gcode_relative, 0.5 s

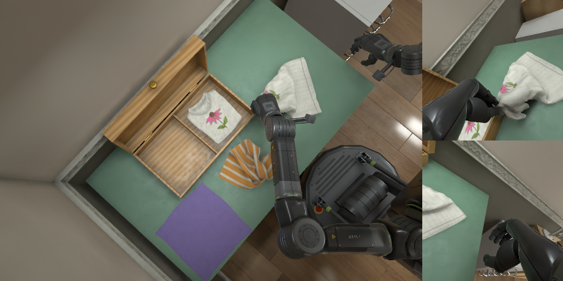R 491 -166 924, 5 -1 -100, 98 -18 5, 33, tips 15 23 124, 21 71 125, 4 71 125, -12 72 121, -27 74 110. L 582 197 902, 0 -1 -100, -85 52 0, 0, tips 14 -37 125, 21 -53 126, 2 -51 126, -12 -47 122, -28 -49 109. Base. Camera 506 540 2115, 11 -11 -99, -70 -72 0

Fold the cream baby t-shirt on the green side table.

T1 G91 G1 X0.9 Y15.6 Z-8.5 A0.0 B0.0 C-1.7 S33.9
T2 G91 G1 X-0.4 Y-0.1 Z0.0
